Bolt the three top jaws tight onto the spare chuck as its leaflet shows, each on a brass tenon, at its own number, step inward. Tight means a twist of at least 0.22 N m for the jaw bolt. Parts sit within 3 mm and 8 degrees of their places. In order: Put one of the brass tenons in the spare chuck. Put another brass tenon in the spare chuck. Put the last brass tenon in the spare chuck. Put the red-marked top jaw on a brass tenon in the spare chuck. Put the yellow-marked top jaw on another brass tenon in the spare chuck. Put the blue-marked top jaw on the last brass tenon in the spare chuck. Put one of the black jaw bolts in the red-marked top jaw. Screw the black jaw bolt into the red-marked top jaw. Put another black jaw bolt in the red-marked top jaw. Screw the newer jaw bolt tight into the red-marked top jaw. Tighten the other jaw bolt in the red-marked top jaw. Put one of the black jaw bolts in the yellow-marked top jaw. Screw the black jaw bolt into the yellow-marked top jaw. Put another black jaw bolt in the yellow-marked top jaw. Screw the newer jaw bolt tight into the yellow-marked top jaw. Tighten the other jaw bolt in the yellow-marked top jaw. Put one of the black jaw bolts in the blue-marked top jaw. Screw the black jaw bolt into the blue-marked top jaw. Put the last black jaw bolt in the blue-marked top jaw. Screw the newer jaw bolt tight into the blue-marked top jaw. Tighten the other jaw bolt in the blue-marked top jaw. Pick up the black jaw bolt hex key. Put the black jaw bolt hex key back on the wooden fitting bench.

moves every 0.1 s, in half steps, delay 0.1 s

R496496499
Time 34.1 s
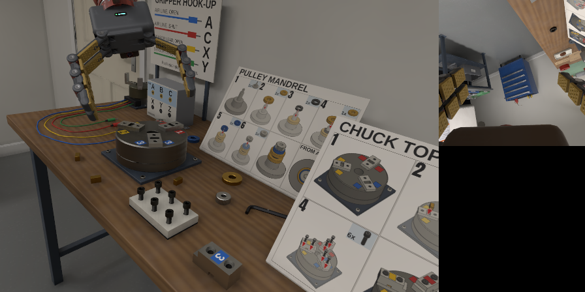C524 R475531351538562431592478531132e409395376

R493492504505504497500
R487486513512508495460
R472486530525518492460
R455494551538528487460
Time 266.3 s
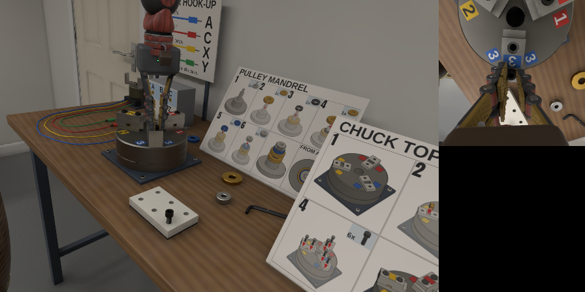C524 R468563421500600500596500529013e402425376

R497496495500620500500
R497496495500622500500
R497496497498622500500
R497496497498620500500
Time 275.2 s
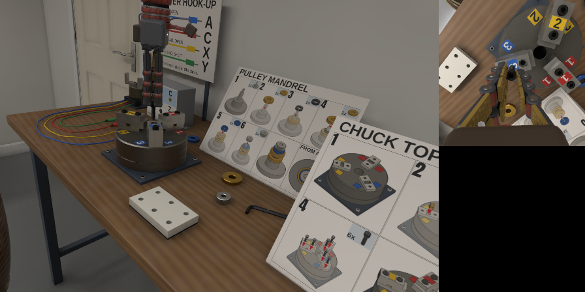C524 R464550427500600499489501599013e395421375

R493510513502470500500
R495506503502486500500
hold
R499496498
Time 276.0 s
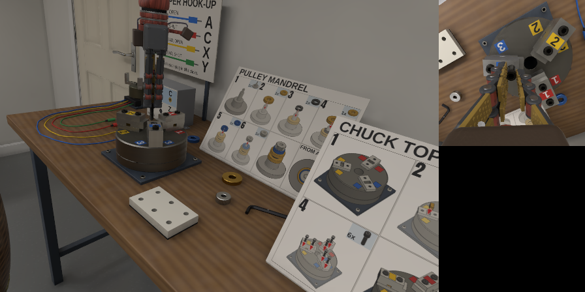C524 R463552431500600500465500594013e396422377

R506504499
R506504499
R502506499
R499506498
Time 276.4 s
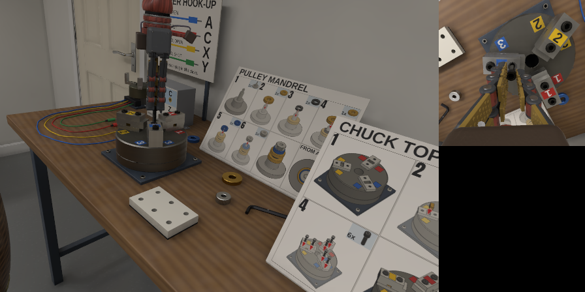C524 R465554431500600500465500594013e398423378

R496506499
R496508499
R496508499
R499508498
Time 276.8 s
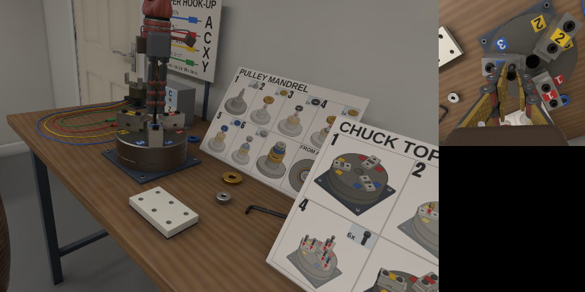C524 R464556431500600500465500594013e399424379

R498508500
R496508499
R496508499
R496508499
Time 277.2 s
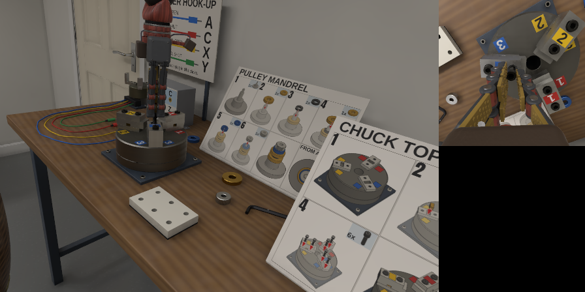C524 R465559431500600500465500594013e400425380

R498508500
R498508500
R498508500
R496506499
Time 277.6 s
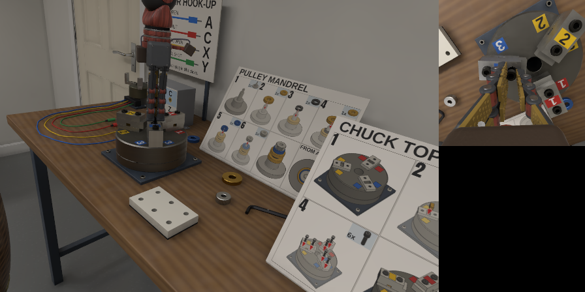C524 R465561431500600500465500594013e401426381

R496506499
R499506496
R499496498
hold
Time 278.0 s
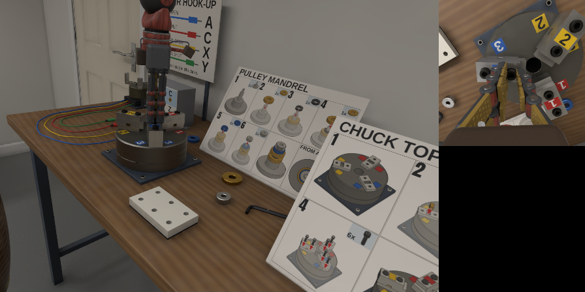C524 R464563432500600500465500594013e402426381

hold
hold
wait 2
R499496496500548498500
R499496496500596498500
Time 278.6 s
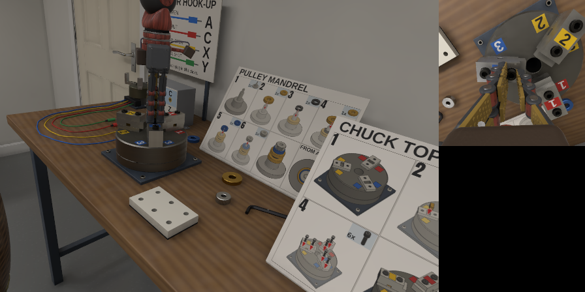C524 R464563432500600500469500595013e402426381

R499496496500616500500
R499496496500618500500
R499496496498618500500
R499496496498620500500
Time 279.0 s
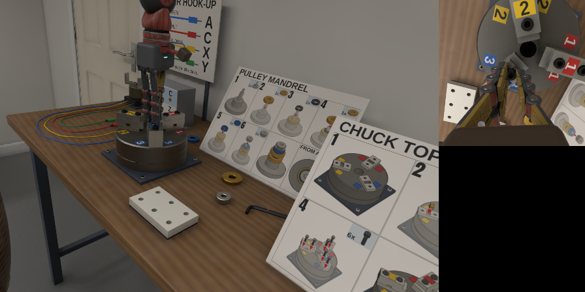C524 R465563432500600501551499586013e401426381

R499498496500620500500
R499498496500618500500
R499498496498618500500
R499498496498618500500
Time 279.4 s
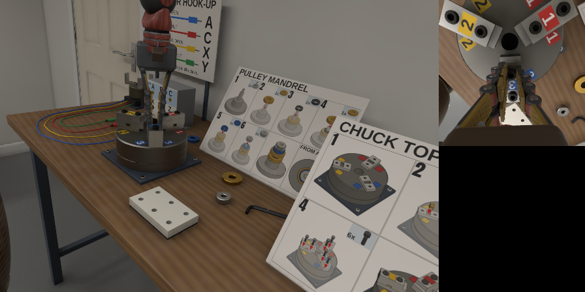C524 R465563431500600500600500504013e402426381

R497498495500618500500
R497498495500620500500
R497498495500620500500
R497498495498618500500
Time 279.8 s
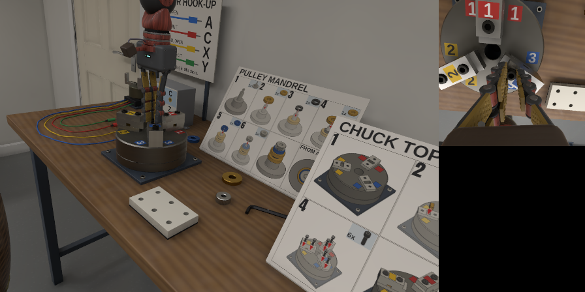C524 R465563431500600501567500425013e401426381

R497498495498618500500
R499498498500618500500
R499498498500620500500
R499498498498620500500
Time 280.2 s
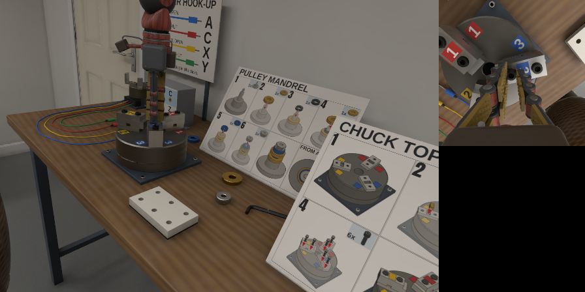C524 R464563431500600500496500400013e401426381

R499498498498618500500
R499498498500618500500
R499496498500618500500
R499494498498620500500
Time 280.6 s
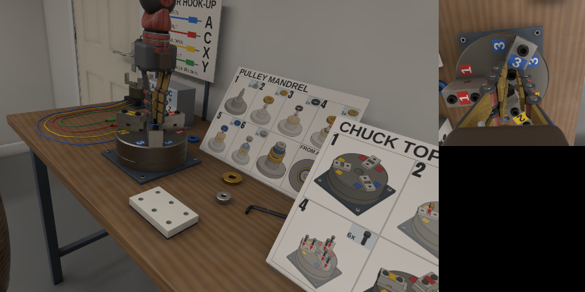C524 R464563431500600500420500440013e401426381

R499494498498620500500
R499492498500618498500
R499492496500618498500
R501490496498610500500
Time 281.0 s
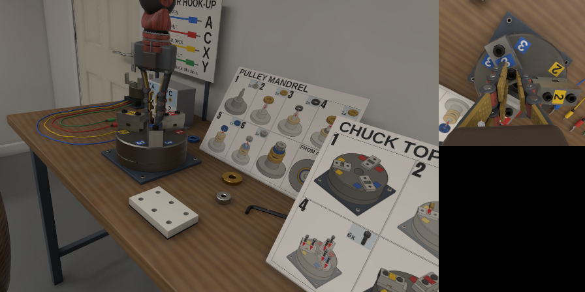C524 R464563431500600501403500523013e401426381

R499490496498570500500
R499490496
R499490496500506498500
hold
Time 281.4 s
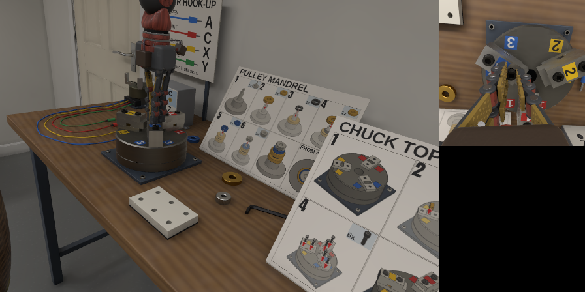C524 R464563431500600500420500561013e401426381

hold
R499492496498496500510
R499494496498486500509
R499496496500446500500
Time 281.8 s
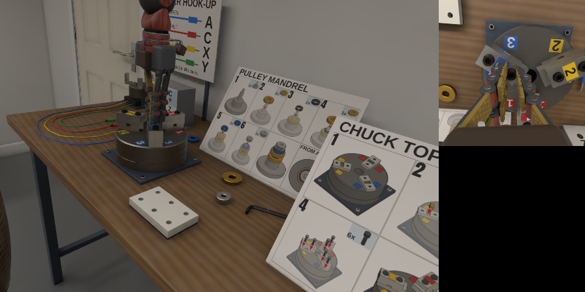C524 R464563431500600500418500558014e401426381

R499496496500406500500
R499496498500386500500
R498496501500382500500
R498498501500384500500
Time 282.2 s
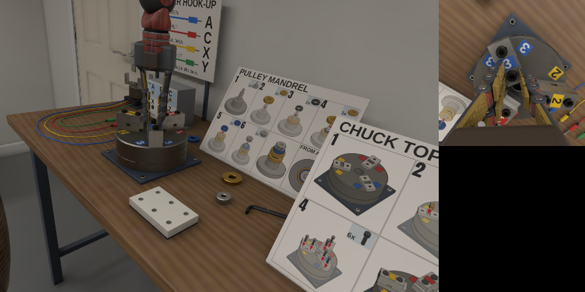C524 R464563431500600500400500494022e401426381

R498498500500384500500
R499496498500382500500
R499496498500382500500
R499496498500384500500
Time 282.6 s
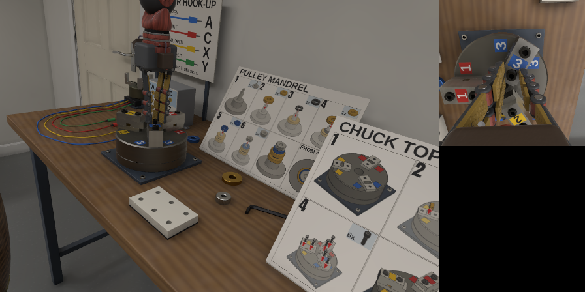C524 R465563431500600500441500419022e401426381

R499496498500384500500
R499496498500384500500
R496496499500384500500
R496496499500382500500
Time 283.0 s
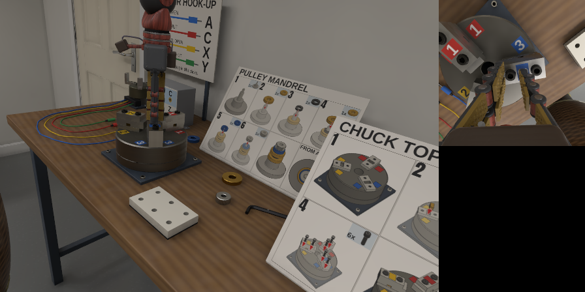C524 R465563431500600500534500406022e401426381

R498496500500382500500
R498496500500384500500
R498498500500384500500
R498498500500384500500
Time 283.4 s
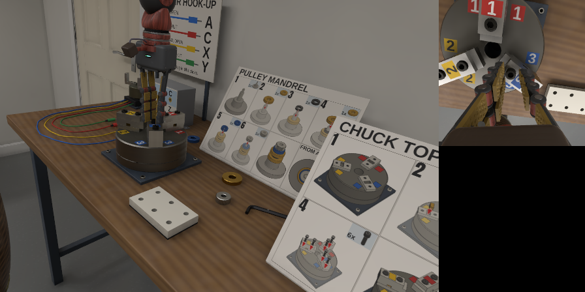C524 R465563431500600500590500456022e401426381

R498496500500382500500
R498496500500382500500
R498496500500384500500
R496496499500384500500
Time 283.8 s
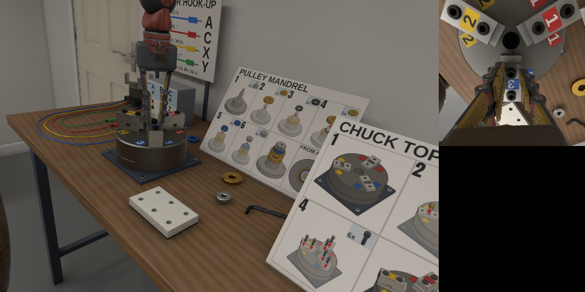C524 R465563431500600500591500542022e401426381

R496496499500384500500
R496496499500382500500
R498496500500382500478
R498496500500384500500
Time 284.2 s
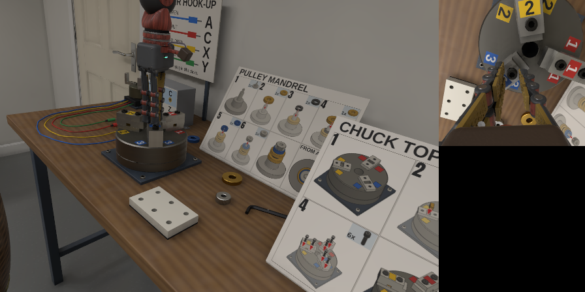C524 R465563431500600500515500599022e401426381

R496498499500392500500
R496498499500432500500
R497496497500476500500
hold
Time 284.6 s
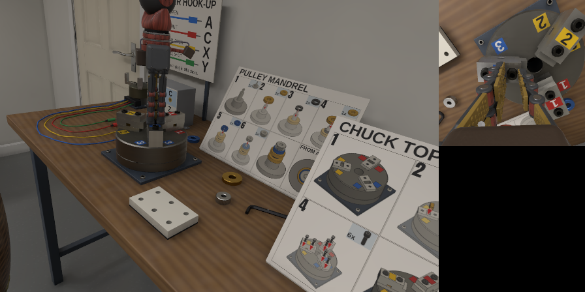C524 R465563431500600500464500593017e401426381

R499496498500500500500
hold
hold
R499496498500550500500
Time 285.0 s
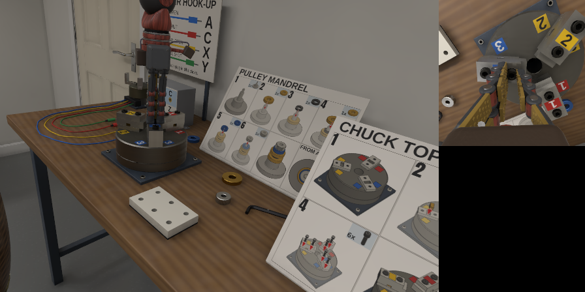C524 R464563431500600500463500593014e401426381

R499496498500600500500
R499496496500618500500
R499496496500620500500
R499496496500622500500
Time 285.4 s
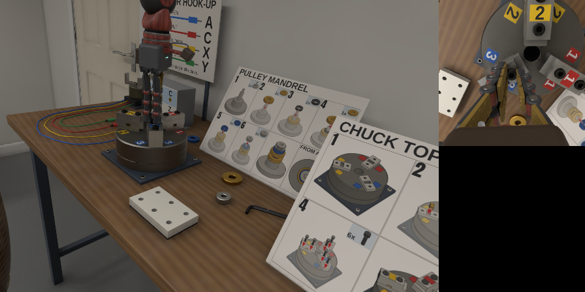C524 R464563431500600500531500595014e402426381

R499496496498620500500
R499496496498620500500
R499496496498620500500
R499496496498620500500
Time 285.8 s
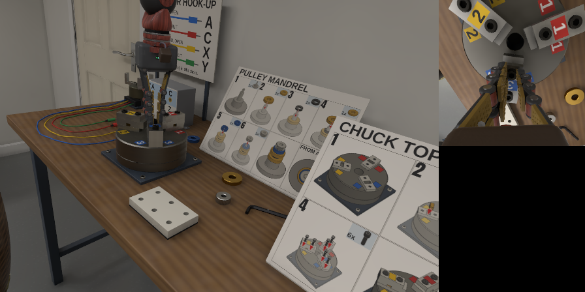C524 R465563431500600500597500524014e402426381

R499496496498620500500
R499496496500622500500
R499496496500622498500
R499496496498620500500
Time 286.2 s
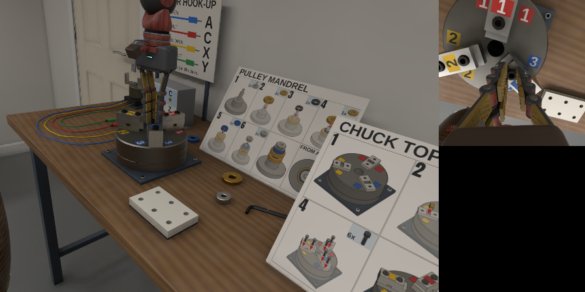C524 R464563431500600501579500439014e401426381

R499496496498620500500
R499496496498620500500
R499496496499620498500
R499496496498620500500
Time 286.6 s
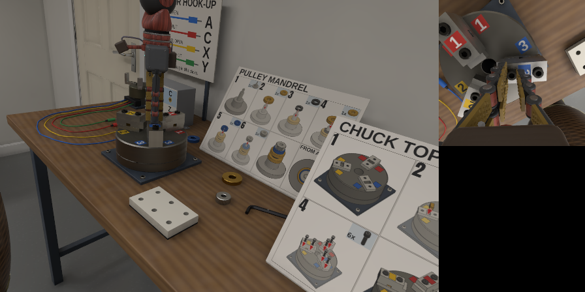C524 R464563431500600500513500401014e402426381

R499496496500620500500
R499496496500622500500
R499496496499622498500
R499496496499620498500
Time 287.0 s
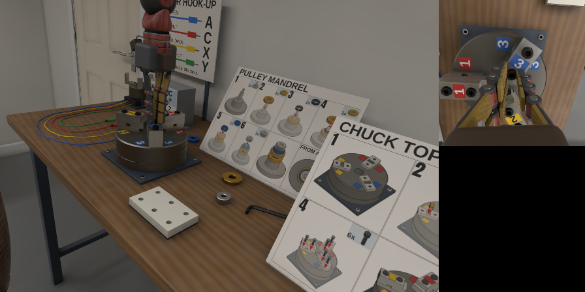C524 R464563431500600501423500436014e401426381

R499496496498620500510
R499496496498620500508
R499496496498604500500
R497496495500522500500
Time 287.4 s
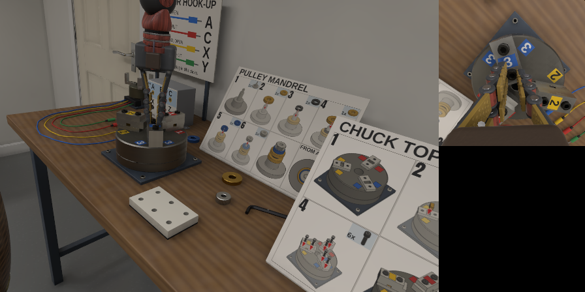C524 R465563431500600500401500516020e402426381

R496496499500432500500
R498496501500388500500
R498498501500380500500
R499498498500380500500
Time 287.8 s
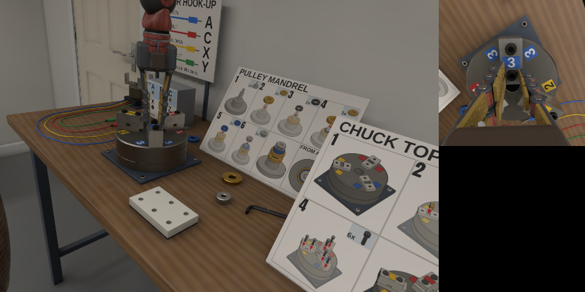C524 R465563431500600500413500451022e402426381

R497498497502380500500
R497496497502382500500
R499496498500382500500
R498496500500380500500
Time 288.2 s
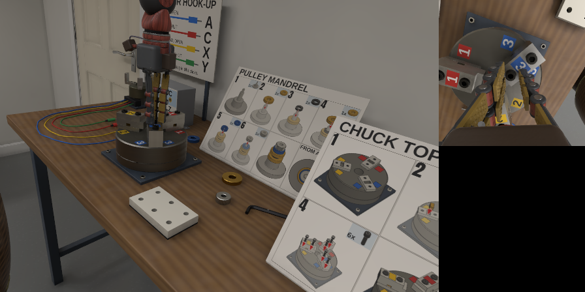C524 R464563431500600500473500404022e402426381

R498498500500380500500
R498498500500380500500
R499496498500382500500
R498496500500382500500
